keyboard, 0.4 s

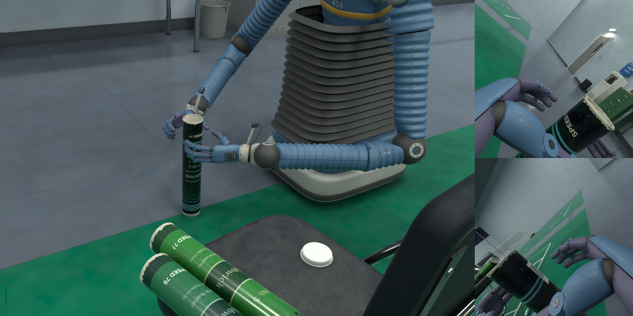R -120 768 1507, 38 0 -92, -92 0 -38, 108, tips 15 -20 141, 23 103 142, 6 103 142, -11 104 137. L -70 748 1402, -68 4 73, 73 -5 68, 102, tips 15 17 142, 23 -100 142, 6 -100 142, -11 -100 137. Camera 1080, 3 50 86, 100 -7 0

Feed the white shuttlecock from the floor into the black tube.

R> d5 r1 s14 L> d34 f20 s58 q7 l9
